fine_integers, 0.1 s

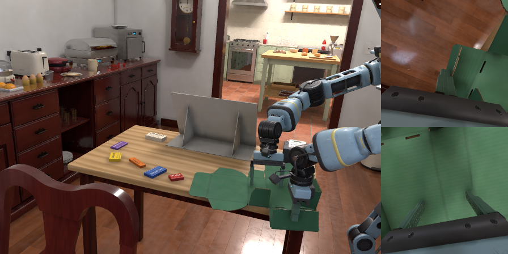R 556 9 19, -1 23 -97, 99 -10 -4, 100. L 512 254 30, 0 4 -100, -10 -99 -4, 0. Base. Camera 846 1183 619, 1 -95 -32, -100 -3 5
55647,931,1895,-21994,-19737,-2106,9976,51249,25372,2983,-30981,1492,6,0,0,0,0

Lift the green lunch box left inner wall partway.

55687,331,451,-22208,-19996,-2255,9924,51022,24164,4984,-31168,1638,34,0,-14,4,2
